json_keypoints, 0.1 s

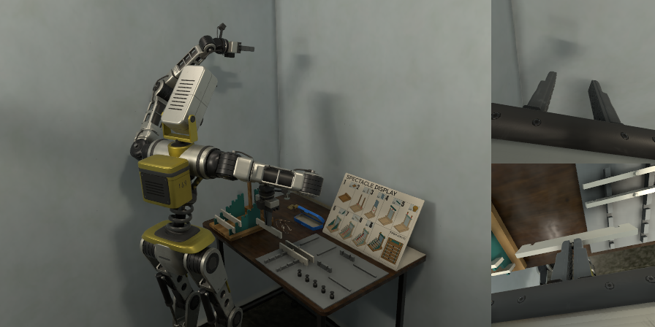R 293 -224 136, 0 -1 -100, -39 -92 0, 5. L 538 -8 848, 90 -39 -17, -39 -92 0, 48. Base. Camera -1162 -1115 1018, 78 53 -33, 55 -84 -6
{"right": {"points": [293.1, -223.7, 255.7, 298.2, -213.0, 135.7, 288.7, -235.6, 135.7]}, "left": {"points": [429.9, 38.3, 869.0, 525.0, -39.7, 848.2, 552.0, 23.1, 848.2]}, "base": [0.0, 0.0, 0.000]}

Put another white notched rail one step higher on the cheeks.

{"right": {"points": [313.5, -175.5, 264.7, 318.0, -166.6, 144.7, 310.3, -185.0, 144.7]}, "left": {"points": [429.9, 38.7, 869.0, 525.0, -39.4, 848.2, 551.9, 23.4, 848.2]}, "base": [-0.1, 0.0, 0.000]}
